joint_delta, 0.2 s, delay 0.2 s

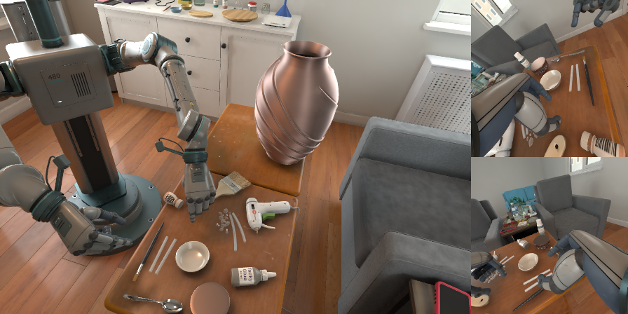R joints 127 6 9 65 -128 31 147, 759 -76 130, 13 74 -66, 99 -16 1, 23, tips 15 18 122, 15 77 123, 6 36 87, -9 31 78, -18 32 70. L joints 116 11 30 51 -9 -42 0, 745 99 58, -3 -10 -99, -93 36 -1, 18, tips 15 -21 122, 15 -74 123, 7 -36 87, -9 -32 78, -18 -32 70. Torso joints 526. Camera 1169 -124 661, -57 49 -65, 62 78 5

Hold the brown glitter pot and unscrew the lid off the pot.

R500500500500500501501501t500500500i500500500m500500499r500500499l501500500 L489525523436674268245501t500500501i500499501m500500500r500500499l500500500
